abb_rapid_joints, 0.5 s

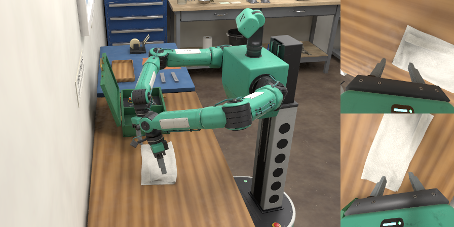R joints 95 5 -100 74 -74 70 -48, 623 114 77, -6 25 -97, 92 39 5, 65. L joints 109 43 -121 92 -81 88 41, 606 342 73, -16 25 -96, -6 -97 -24, 65. Torso joints 578. Base. Camera 913 1648 1064, -22 -85 -48, -97 26 -1
T_ROB_R: MoveAbsJ [94.8,5.5,-100.0,73.6,-73.8,70.4,-48.4], vmax, fine, tool0;
T_ROB_R: g_MoveTo 64.9;
T_ROB_L: MoveAbsJ [108.6,43.5,-121.1,91.6,-81.1,88.4,41.1], vmax, fine, tool0;
T_ROB_L: g_MoveTo 65.0;
Set_torso [578.1];
Set_base [0.0,0.0,0.0];

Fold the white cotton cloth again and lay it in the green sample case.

T_ROB_R: MoveAbsJ [94.3,1.0,-99.2,67.7,-73.6,74.5,-62.1], vmax, fine, tool0;
T_ROB_L: MoveAbsJ [110.9,43.8,-123.4,101.4,-91.7,87.9,14.3], vmax, fine, tool0;
Set_base [-0.1,-0.1,0.0];
